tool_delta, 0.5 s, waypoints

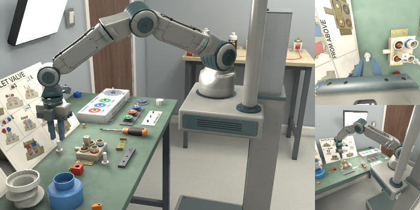R -354 536 1078, 1 100 -1, 97 -1 -23, 23. Base. Camera 603, 0 36 93, 100 0 0

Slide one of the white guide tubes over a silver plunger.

R500499531500500500500
